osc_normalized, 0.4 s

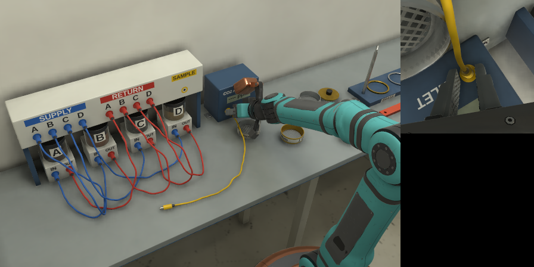R 639 71 53, 77 31 -56, -13 93 34, 21. Camera -466 633 1056, 69 -27 -67, -36 -93 1

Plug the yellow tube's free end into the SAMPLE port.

[-0.310, 0.000, 0.191, -0.018, 0.020, 0.042, 0.62]
